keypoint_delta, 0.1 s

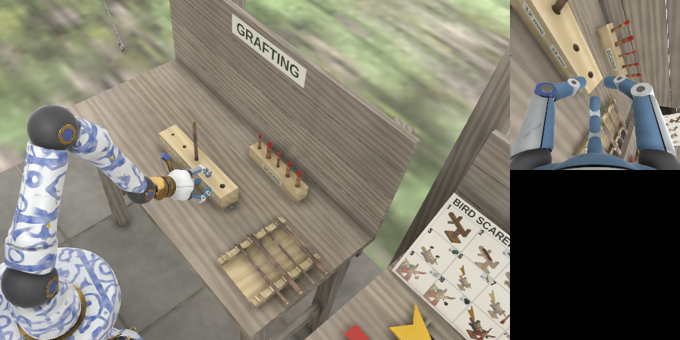R -104 1169 888, 58 58 57, 81 -43 -39, 32, tips 0 -24 147, 21 12 147, -21 12 147. Base. Camera 2067, 3 78 63, 100 -4 0

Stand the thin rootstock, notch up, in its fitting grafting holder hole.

R519495485481522487492515498i500501499m500500500
